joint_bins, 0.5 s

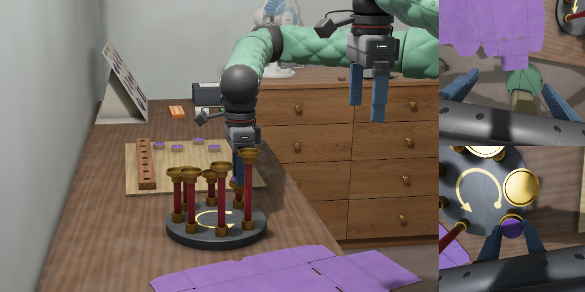R joints 92 31 -94 110 -89 87 -106, 697 -7 100, 0 0 -100, 7 -100 0, 36. L joints 110 67 -83 133 113 -103 68, 517 293 324, 0 0 -100, 0 -100 0, 110. Torso joints 575. Base. Camera 843 1270 548, -8 -96 -28, -100 8 0

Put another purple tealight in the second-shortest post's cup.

129 128 129 128 129 129 128 131 128 128 128 128 128 128 128 255 128 128 128 128
